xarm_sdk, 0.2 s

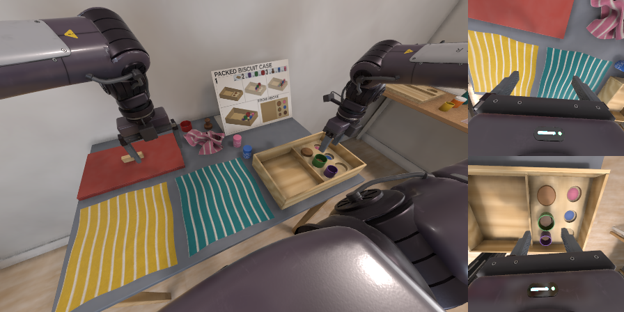R 305 -550 133, 0 0 -100, 0 -100 0, 62. L 512 -9 198, 0 0 -100, 0 -100 0, 110. Base. Head -30 48. Camera 122 -42 535, 58 -33 -75, -50 -87 0
right.set_servo_cartesian([304.5, -550.3, 133.4, 179.9, -0.2, 0.1])
right.set_gripper_position(480)
left.set_servo_cartesian([511.7, -9.4, 198.4, -179.9, 0.0, 0.0])
left.set_gripper_position(850)
base.move(0.0, 0.0, 0.0)
head.move(-29.9, 48.0)

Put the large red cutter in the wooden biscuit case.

right.set_servo_cartesian([304.4, -550.8, 141.6, 180.1, 0.0, 0.1])
left.set_servo_cartesian([511.8, -9.6, 198.2, -180.0, -0.1, 0.0])
head.move(-29.8, 48.0)
